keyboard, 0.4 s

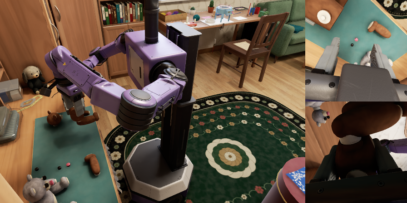R -347 584 702, 42 -1 -91, 91 2 42, 56. L -306 506 612, -1 100 0, 76 1 -65, 58. Base. Camera 757, 0 61 79, 100 0 0

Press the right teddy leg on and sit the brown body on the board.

R> x9 L> d37 f92 s66 q35
